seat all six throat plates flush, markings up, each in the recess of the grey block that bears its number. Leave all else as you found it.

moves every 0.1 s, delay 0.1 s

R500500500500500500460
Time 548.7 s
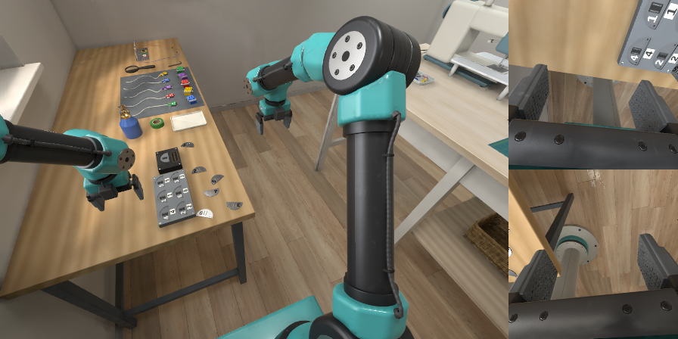C547 R518639428500600500593500537094 L407645350500600500593500538094

R500505500500500500460 L497496499
R499513499500501500460 L493491497
R489522494500506500461 L478490492
R474528486500514500500 L460493485
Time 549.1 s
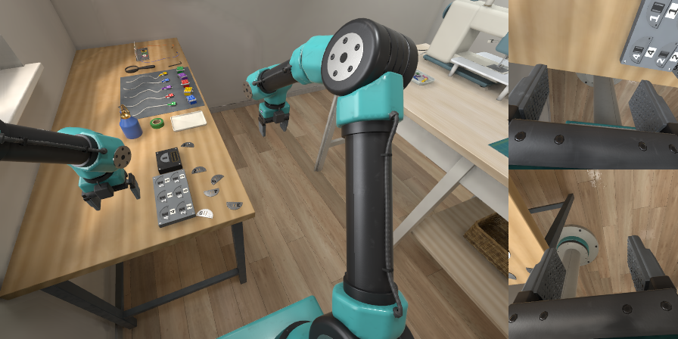C547 R517643427500600500594500535068 L404643349500600500593500538094

R460526479500522500500 L449498480
R451520474500528500500 L446502479
R447514472500530500500 L458507484
R445512471500531500500 L474510490
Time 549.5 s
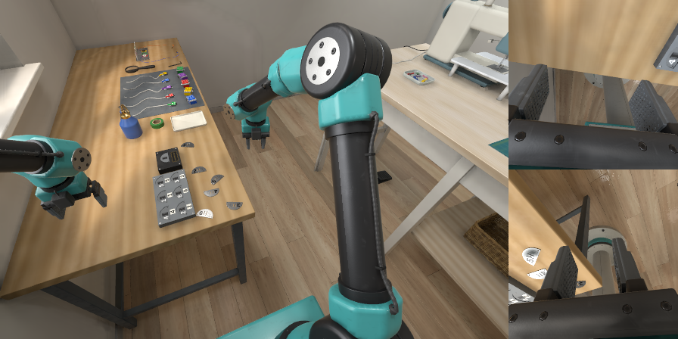C547 R496654416500600500600500494043 L381643340501600500593499538094

R446513472500530500500 L489508496
R446514471500530500500 L497504499
R449519473500529500500
R457524477500525501500
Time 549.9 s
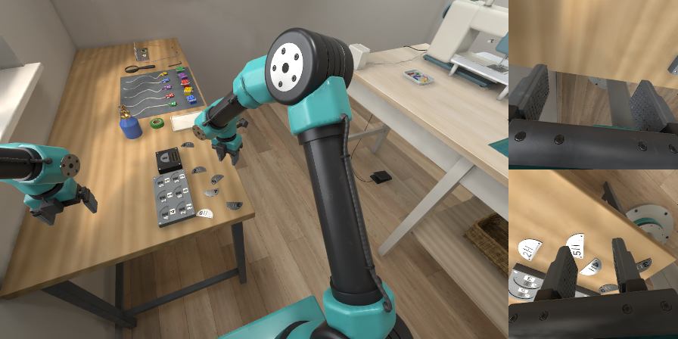C547 R475659404501600500589499455043 L378645339500600500593500538094

R471525484500517501500
R487522493500508501500 L500500500
R497514498
R499506500500501500500
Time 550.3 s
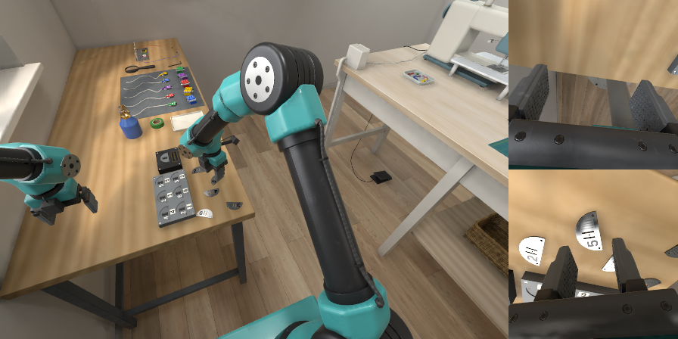C547 R464670398500600500578500437043 L378645339500600500593500538094

hold
hold
R500501500
R499506500500499500500
R497511500
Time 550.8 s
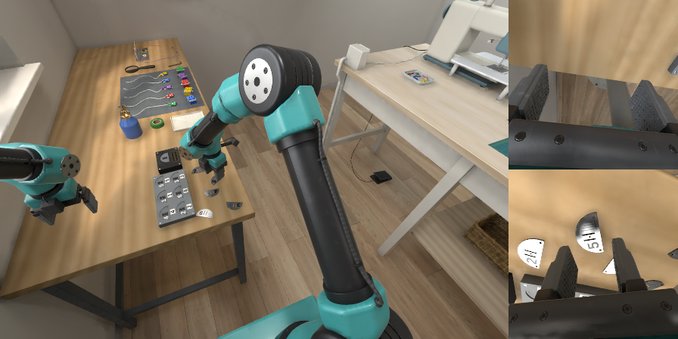C547 R464670399500600500578500437043 L378645339500600500593500538094

R496515500
R497516501
R498514501
R499509500
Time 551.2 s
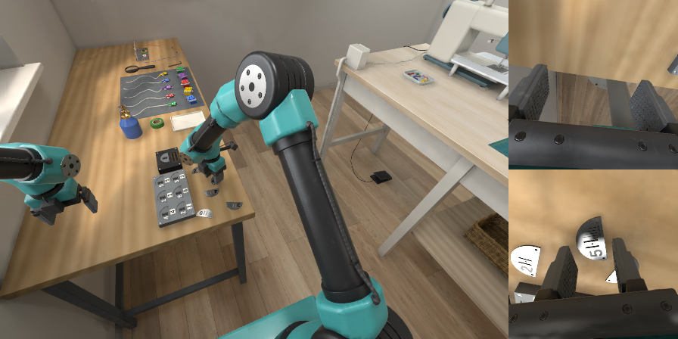C547 R463677399500600500578500437043 L378645339500600500593500538094

R500504500
hold
hold
R500500500500499500478
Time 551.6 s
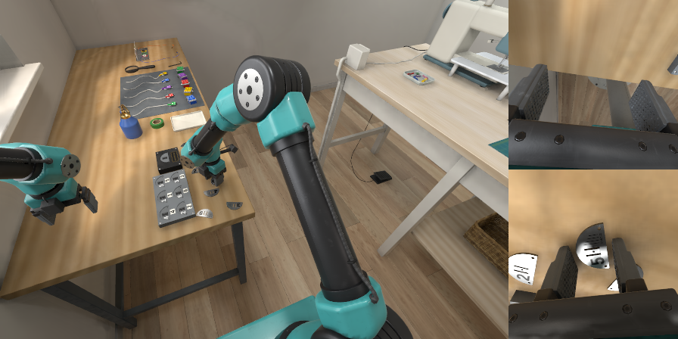C547 R463679399500600500578500437043 L378645339500600500593500538094

hold
hold
hold
hold
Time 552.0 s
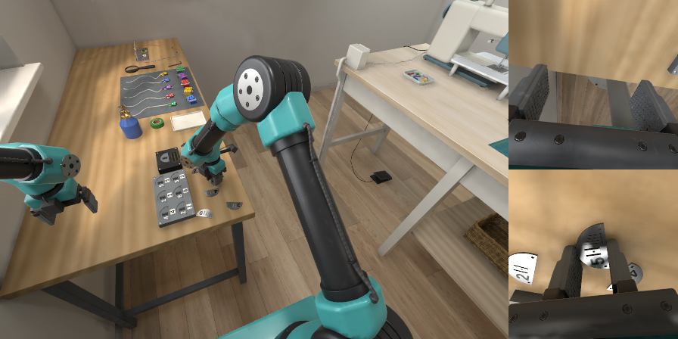C547 R463679399500600500579500438031 L378645339500600500593500538094

hold
R499493499
R496485499500498500500
R482479497499489501500
R467479494498480501500
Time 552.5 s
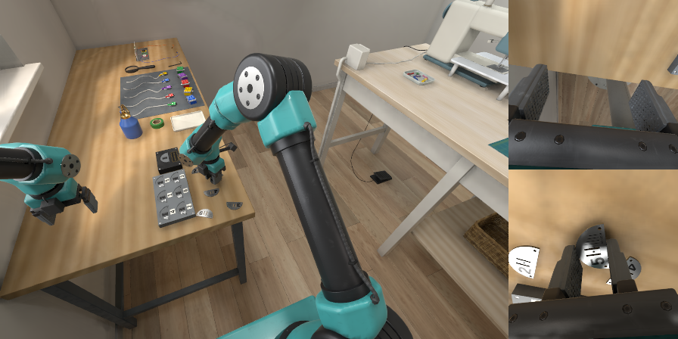C547 R461674399500600500581500441031 L378645339500600500593500538094

R455484491498473501500
R451491490498470501500
R447495490497468500500
R448497490497469500500
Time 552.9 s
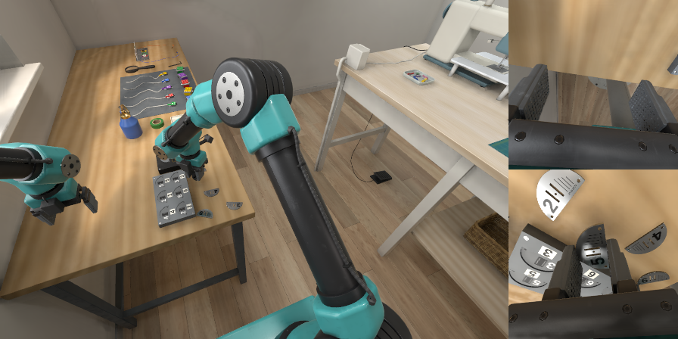C547 R441668394499600497598500479031 L378645339500600500593500538094

R451500490497470500500
R457502491498473500500
R465504493498478500500
R473505495499483500500
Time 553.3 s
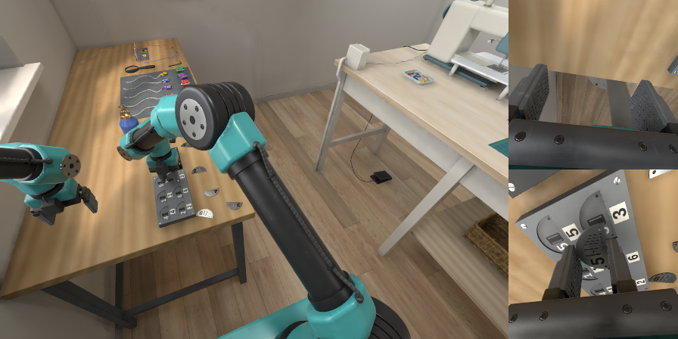C547 R422668390502600493598499519031 L378645339500600500593500538094

R483506497499490500500
R491506498500495500500
R497504500500498501500
R499502500
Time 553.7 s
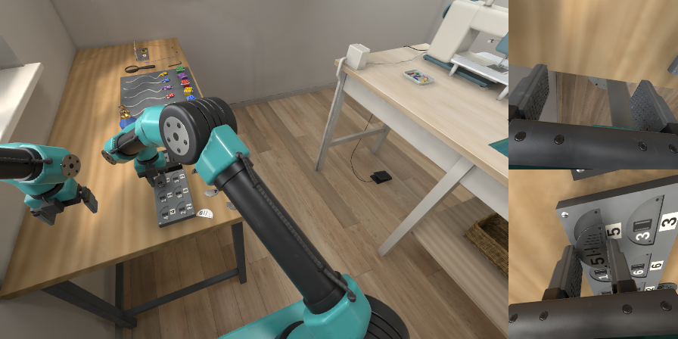C547 R414671389504600492593499536031 L378645339500600500593500538094

hold
hold
R501502500
R500504500
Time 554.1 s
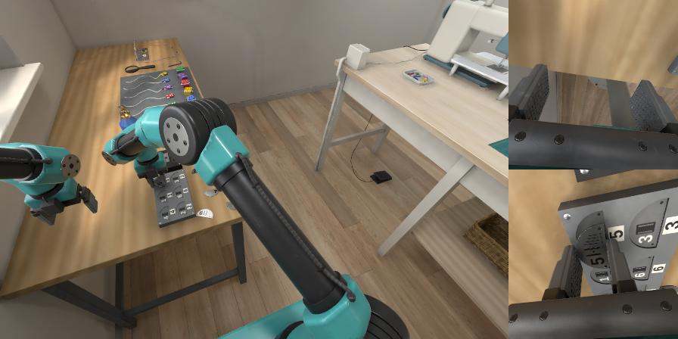C547 R414671389503600492593500536031 L378645339500600500593500538094

R500505500
R500505500
R500504500
R500503500
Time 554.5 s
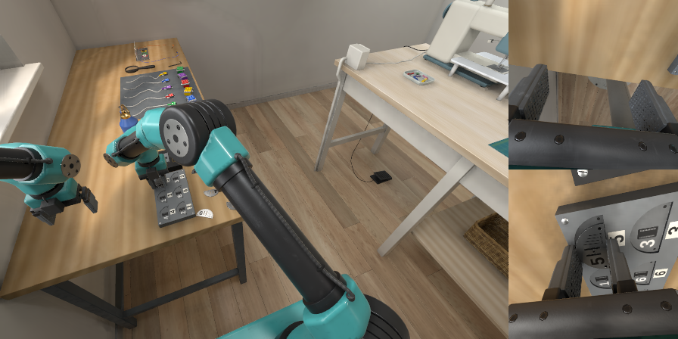C547 R414673389503600492593500536031 L378645339500600500593500538094

R500502502
R499501504
R499501504
R499501503
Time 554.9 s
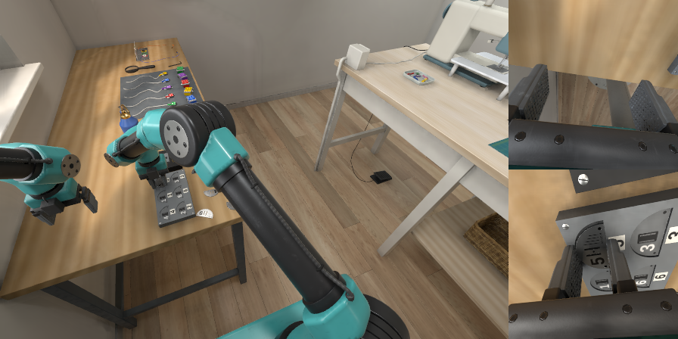C547 R414674390503600492593500536031 L378645339500600500593500538094

hold
R500501501
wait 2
R500501501500500500511
hold
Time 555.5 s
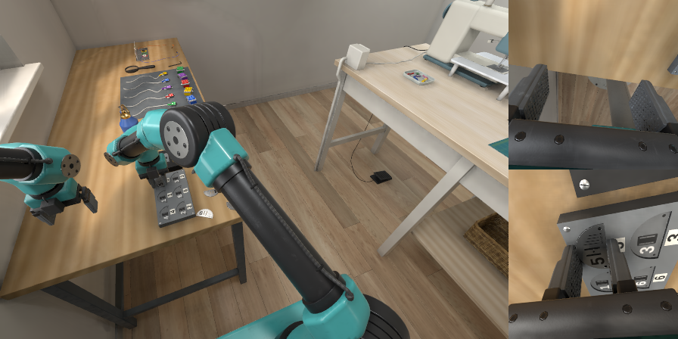C547 R413674390503600492593500536031 L378645339500600500593500538094

hold
hold
hold
hold
R502495501500503500500
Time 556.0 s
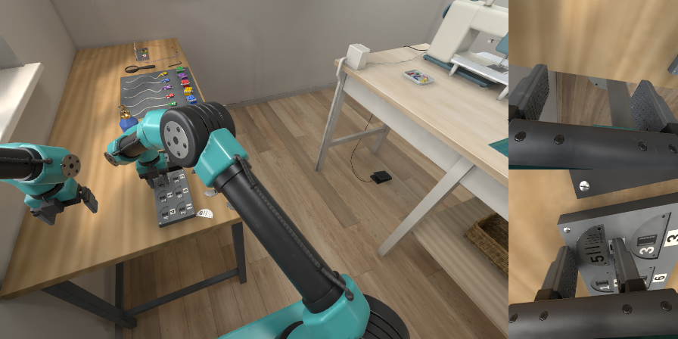C547 R413674390503600492593500536042 L378645339500600500593500538094

R505489503501508500500
R512487508501519500500
R519490514501530500500
R523494517502537500500
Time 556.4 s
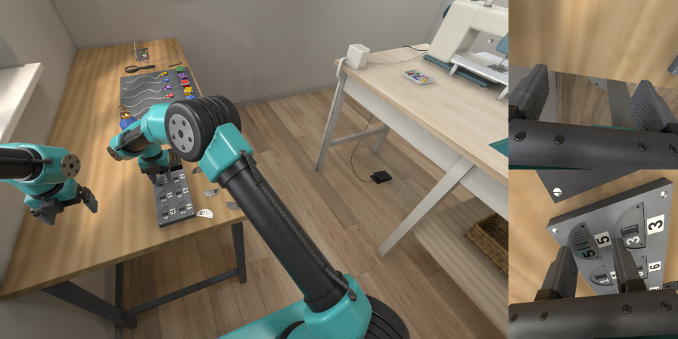C547 R417669393501600493599500515042 L378645339500600500593500538094

R525496518502541500500
R527498519502543499500
R526499519502541499500
R526501518502542499500
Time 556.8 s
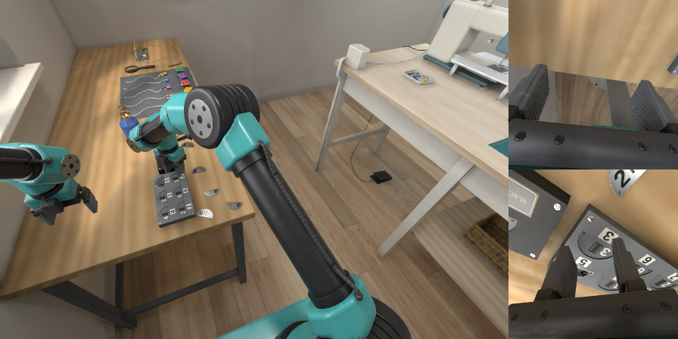C547 R428668401498600496589500455042 L378645339500600500593500538094

R527502518502542498500
R525504517502539498500
R522506515501535498500
R515508510501524499500
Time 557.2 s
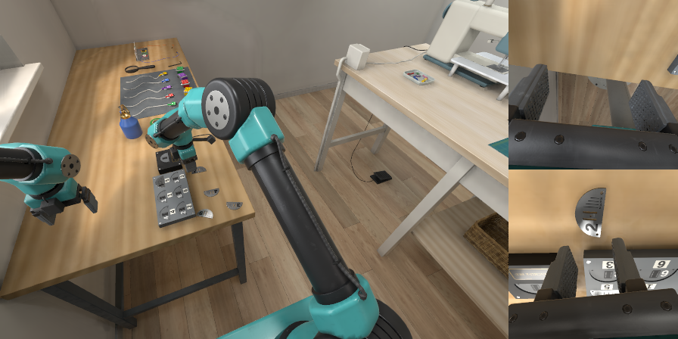C547 R440669409499600500547500412042 L378645339500600500593500538094

R508509506501514499500
R504507503
R501502501500501500500
hold
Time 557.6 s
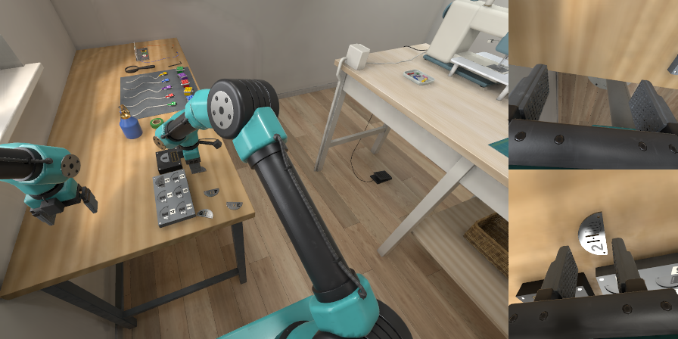C547 R443672411500600500529500404042 L378645339500600500593500538094

hold
R500505500500500500500
R500509500
R500512500
R500511500
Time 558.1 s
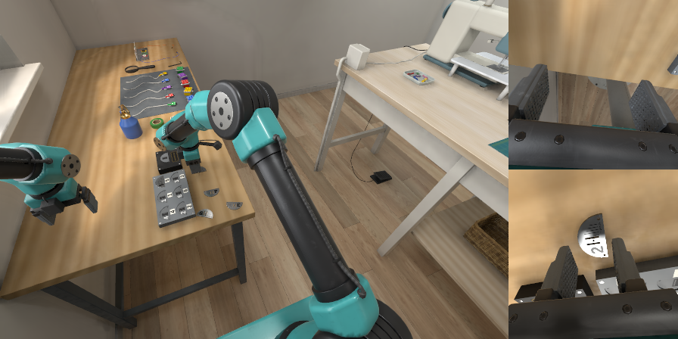C547 R443675411500600500529500404042 L378645339500600500593500538094

R500509500
R500506500
hold
R500501500
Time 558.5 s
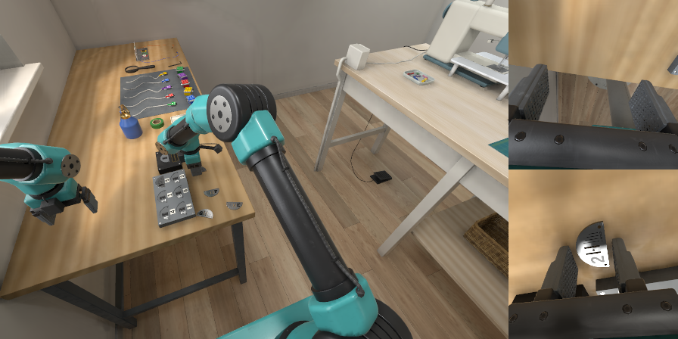C547 R443678411500600500529500404042 L378645339500600500593500538094

R500501500500500500478
hold
hold
hold
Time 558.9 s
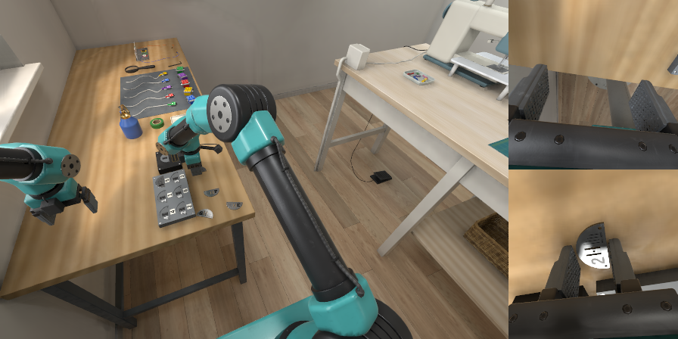C547 R443679412500600500529500404032 L378645339500600500593500538094

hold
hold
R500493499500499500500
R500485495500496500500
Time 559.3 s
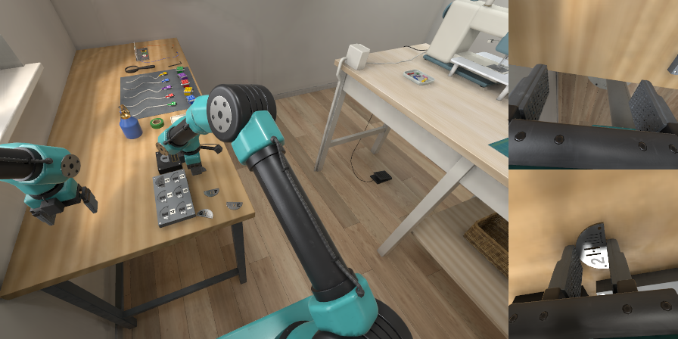C547 R443678411500600500530500404031 L378645339500600500593500538094

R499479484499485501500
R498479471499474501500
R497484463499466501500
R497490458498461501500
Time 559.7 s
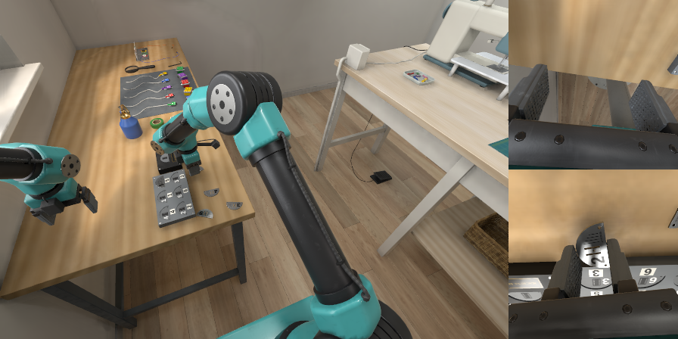C547 R442669400499600499562500422032 L378645339500600500593500538094

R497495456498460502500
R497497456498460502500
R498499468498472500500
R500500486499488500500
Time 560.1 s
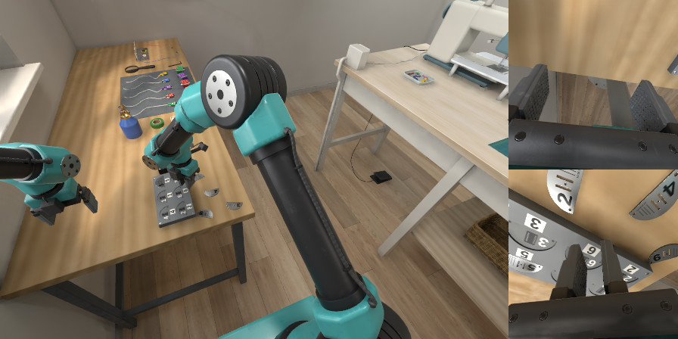C547 R441668383498600497593500463020 L378645339500600500593500538094

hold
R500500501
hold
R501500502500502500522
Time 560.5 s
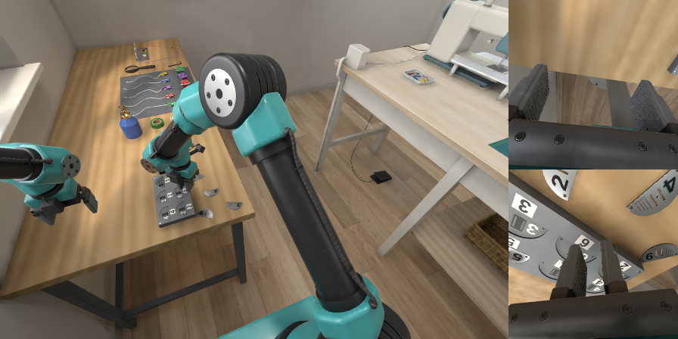C547 R441668382498600496595500468020 L378645339500600500593500538094

R502499507501506500500
R504499517501514499500
R506500528501524499500
R508503536502531499500
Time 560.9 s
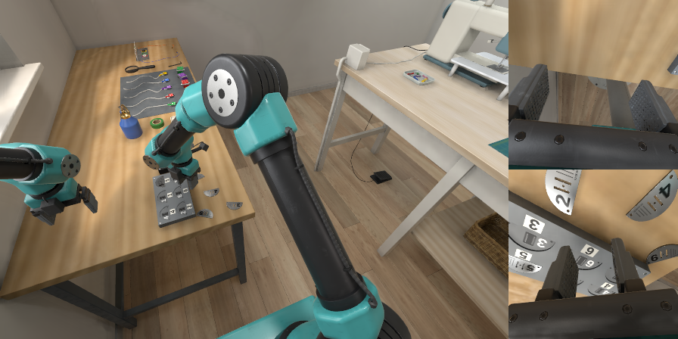C547 R443668389498600498586500448042 L378645339500600500593500538094

R508506538502533498500
R507508532501527498500
R504511521501518499500
R502510509501509500500
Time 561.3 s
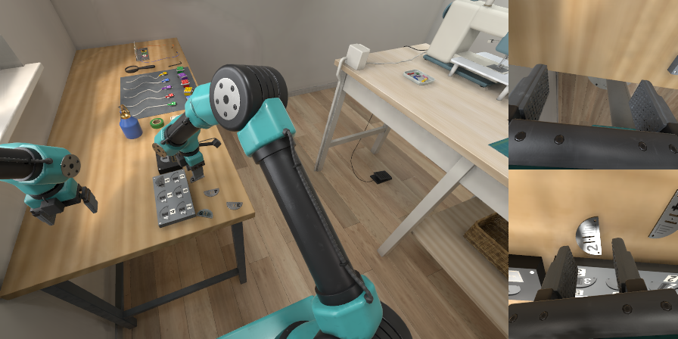C547 R446671402500600499559499419042 L378645339500600500593500538094

R500505503
hold
R500500500
hold
R500502500
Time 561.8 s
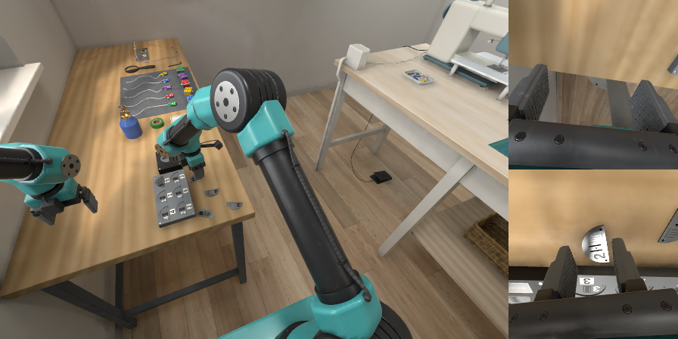C547 R446672403500600500557500418042 L378645339500600500593500538094

R500506500
R500510500500499500500
R500511500
R500511500
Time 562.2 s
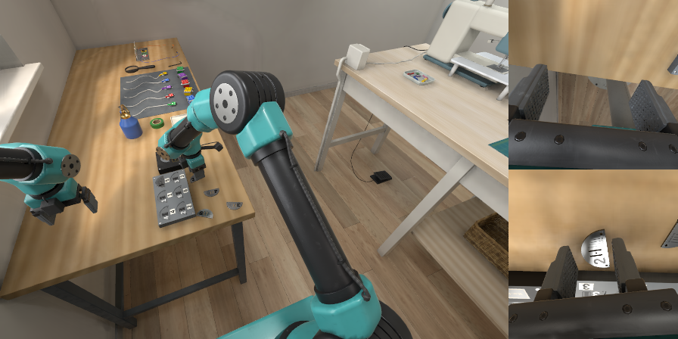C547 R446675403500600500557500418042 L378645339500600500593500538094

R500508500
R500505500
R500502500
hold
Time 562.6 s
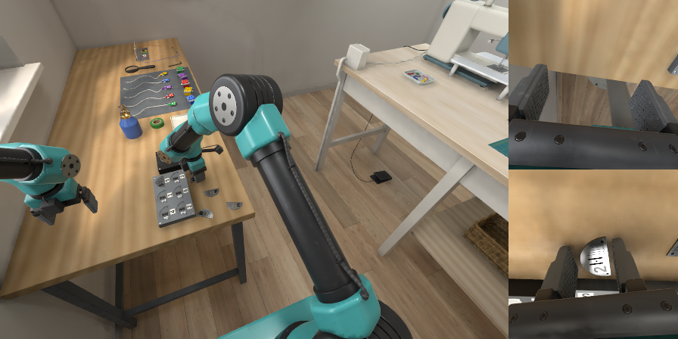C547 R446678403500600500557500418042 L378645339500600500593500538094

R500500500500500500478
hold
hold
hold
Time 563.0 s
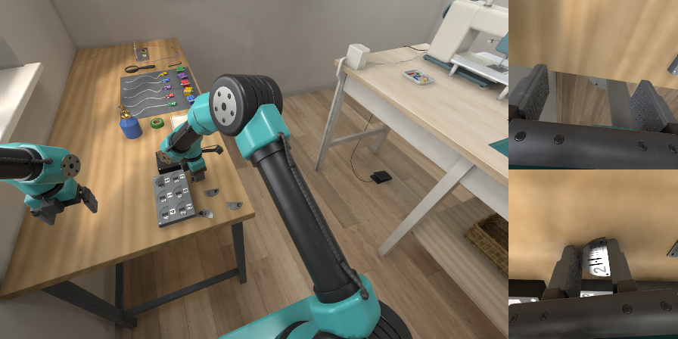C547 R446678403500600500557500418031 L378645339500600500593500538094

hold
hold
R500493499500499500500
R500485496500496500500
R497480486501485499500
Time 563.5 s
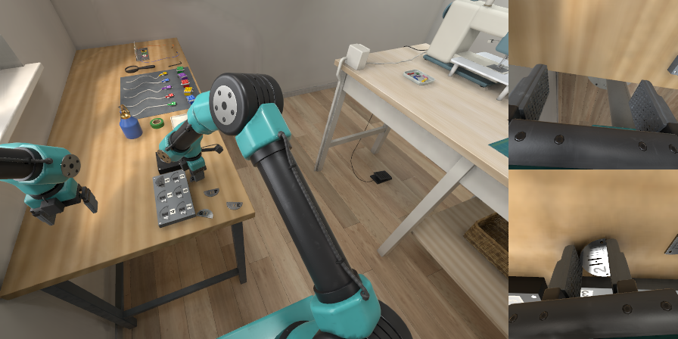C547 R446675402500600500560500420031 L378645339500600500593500538094

R494479475501473498500
R492484466501465498500
R492491462502461498500
R492496461502460499500
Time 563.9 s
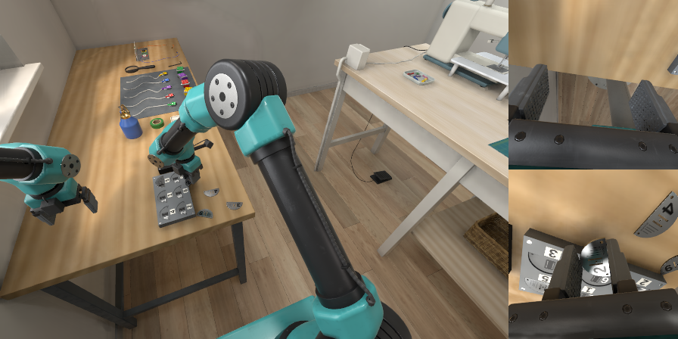C547 R443669389502600504591500458031 L378645339500600500593500538094

R492498462502460499500
R492500463502462500500
R492502467502466500500
R494504473502472500500
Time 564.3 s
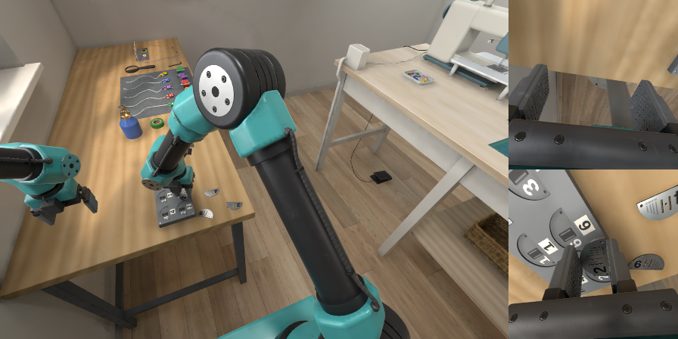C547 R439669373499600508599499515031 L378645339500600500593500538094

R495505479501479501500
R497507487500486501500
R498507494500493500500
R500505498
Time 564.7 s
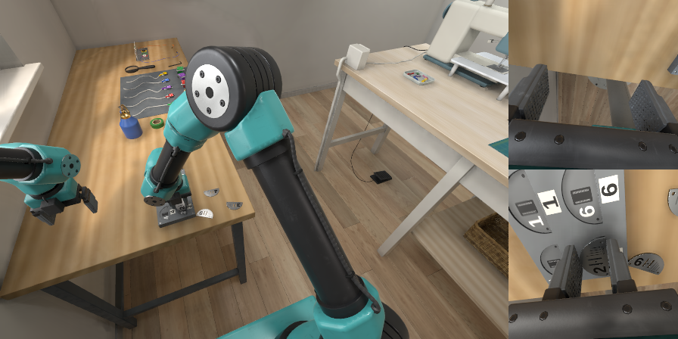C547 R438671366497600509593500537031 L378645339500600500593500538094

R500502499
hold
hold
R500502499500499500500
R501504499
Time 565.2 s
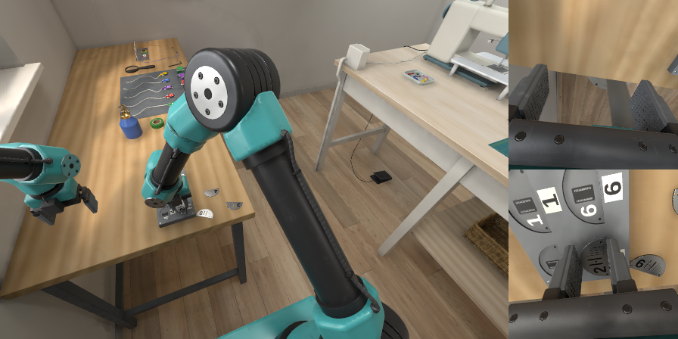C547 R438672366497600509593500537031 L378645339500600500593500538094

R501505500
R500504500
R501502498
R502500497
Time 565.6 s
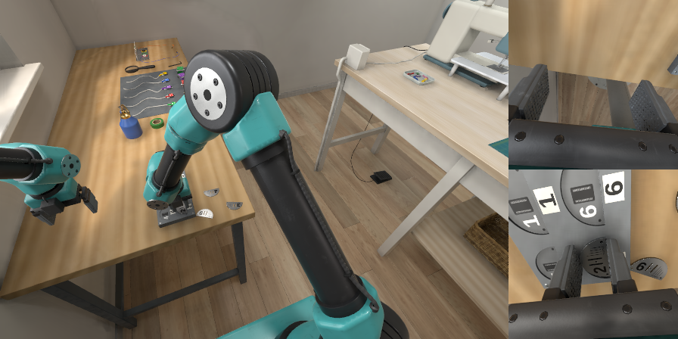C547 R438674366497600509592500538031 L378645339500600500593500538094

R502500497
R502500497
hold
hold
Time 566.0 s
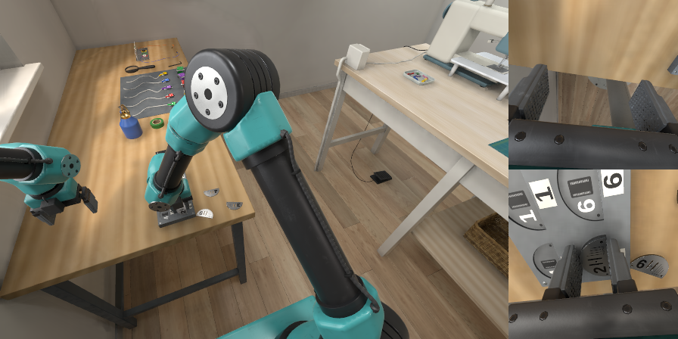C547 R439674365497600509593500538031 L378645339500600500593500538094

R501500499500499500511
hold
hold
hold
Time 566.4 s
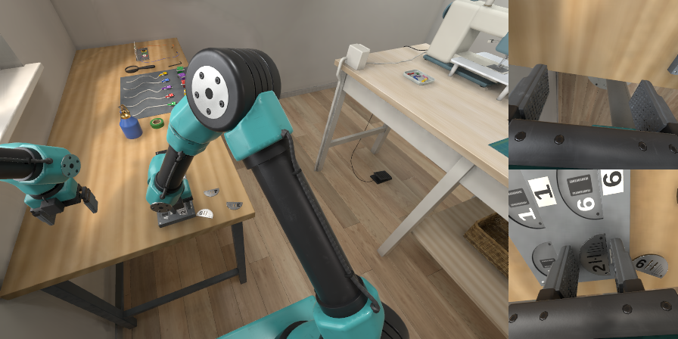C547 R439674364496600509592500538042 L378645339500600500593500538094

hold
hold
R503494500499498500500
R508488501499494500500
R520486502499484499500
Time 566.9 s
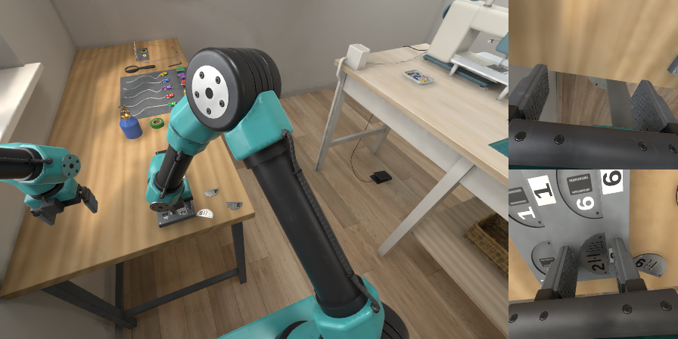C547 R439673364496600508592500540042 L378645339500600500593500538094

R534490503498474498500
R543493505498467498500
R546497505498464498500
R548500505498463498500
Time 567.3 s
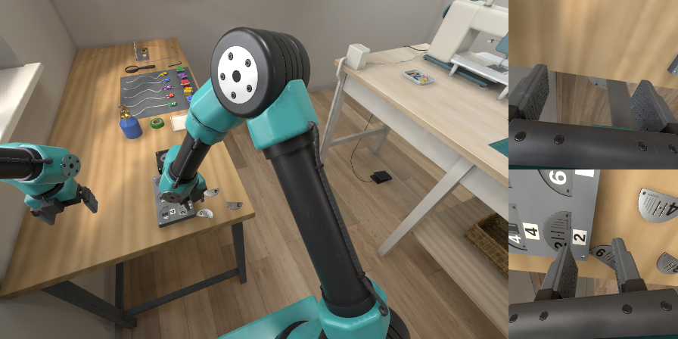C547 R455668366496600504567499575042 L378645339500600500593500538094

R548502505498463497500
R545504505499464497500
R539506504499469497500
R528509503499478498500
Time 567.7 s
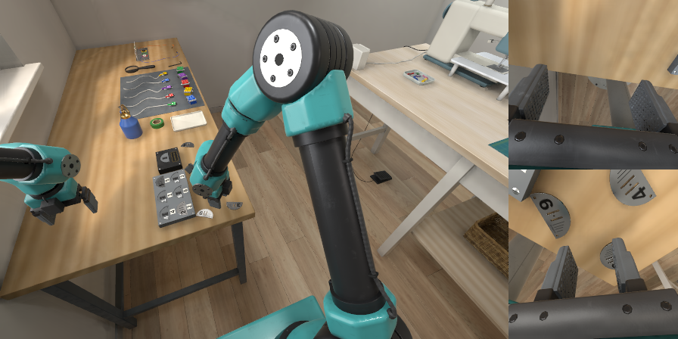C547 R473669368498600501524500597042 L378645339500600500593500538094

R515510502500488499500
R505506501
R501502500
R500500500500500500500
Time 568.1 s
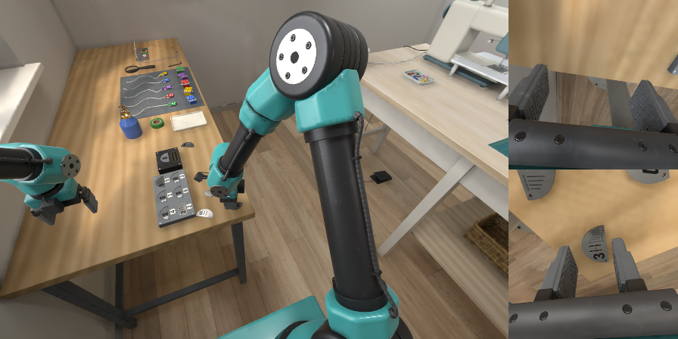C547 R482672369500600500502500600042 L378645339500600500593500538094

hold
R500500500
R500501500
R500505500
R500509500
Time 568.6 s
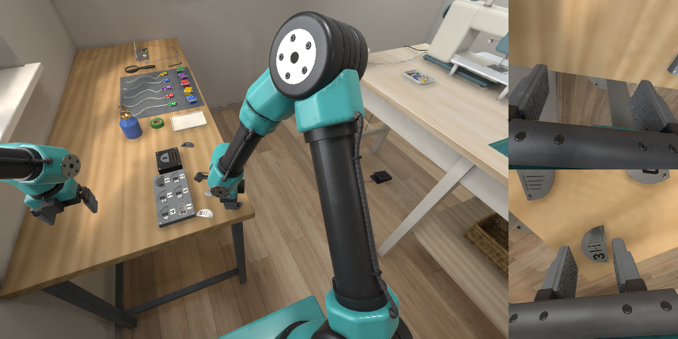C547 R481673369500600500502500600042 L378645339500600500593500538094

R500511500
R500512500
R500510500
R500506500
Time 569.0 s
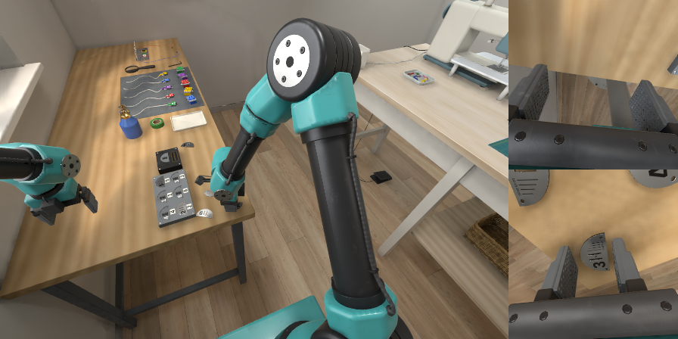C547 R482678369500600500502500600042 L378645339500600500593500538094

R500503500
hold
hold
R500501500500500500478
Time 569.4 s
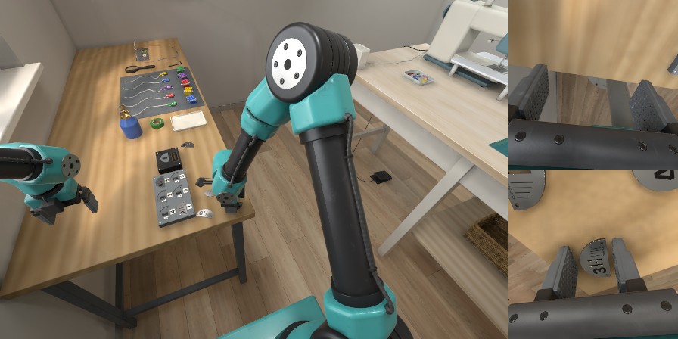C547 R482679369500600500502500600042 L378645339500600500593500538094

hold
hold
hold
hold
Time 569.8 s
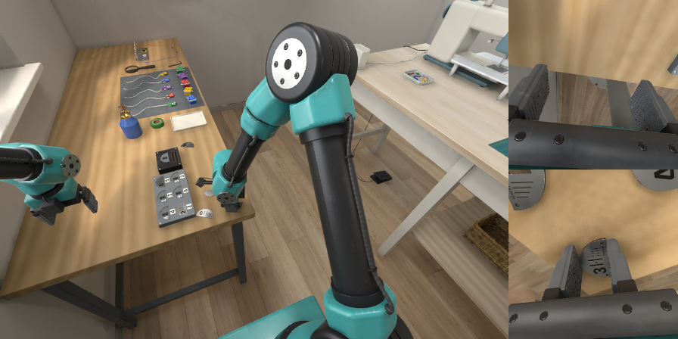C547 R482679369500600500502500600031 L378645339500600500593500538094

hold
R499493500
R496485502500502500500
R483480509500510500500
R469478517500518501500
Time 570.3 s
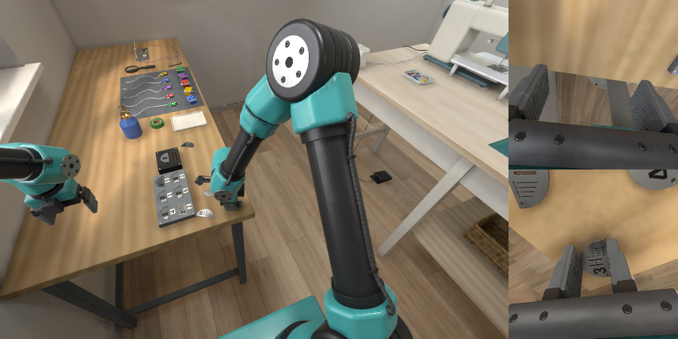C547 R480675370500600500505500600031 L378645339500600500593500538094

R457482523500524502500
R452489526501528502500
R449494527501529502500
R450497527501529502500
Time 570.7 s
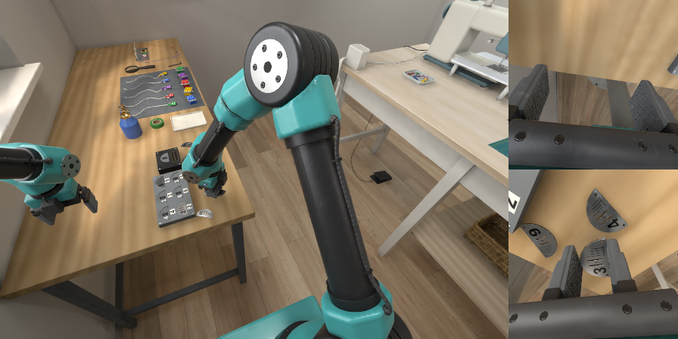C547 R464668379498600501537500593031 L378645339500600500593500538094

R450499528502529502500
R450500528502529502500
R454502526502527502500
R459504523502524501500
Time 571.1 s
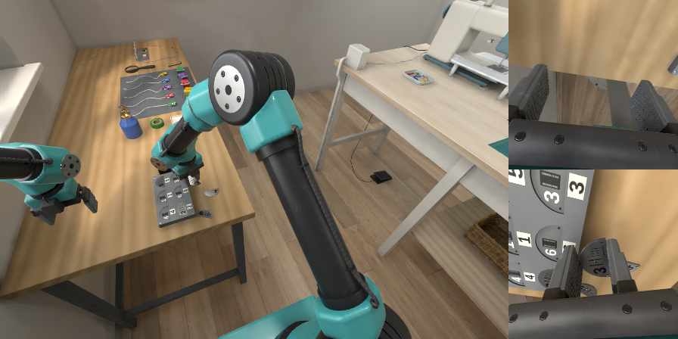C547 R441667391496600504574500567031 L378645339500600500593500538094

R466506519502520501500
R474508515502515501500
R485508509501509500500
R493508504501504500500
